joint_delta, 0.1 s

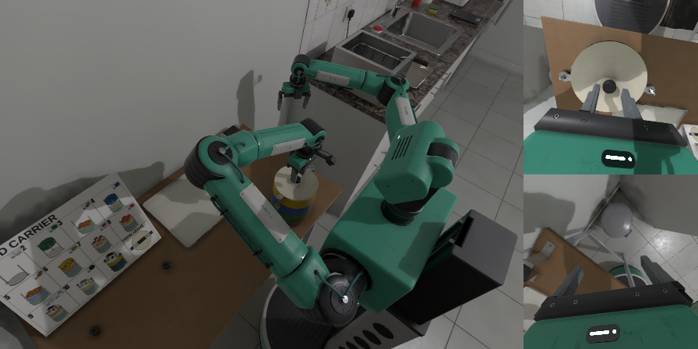R joints 98 58 -96 84 -87 90 -116, 648 -438 167, 2 -1 -100, -61 -79 -1, 110. L joints 117 3 -101 111 -68 73 100, 378 -103 202, 1 1 -100, 4 100 1, 41. Torso joints 577. Base. Camera 93 538 1034, 36 -52 -78, -76 -65 8

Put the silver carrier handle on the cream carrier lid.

R483436505475484478464500 L519554517521523527473500 B500500500
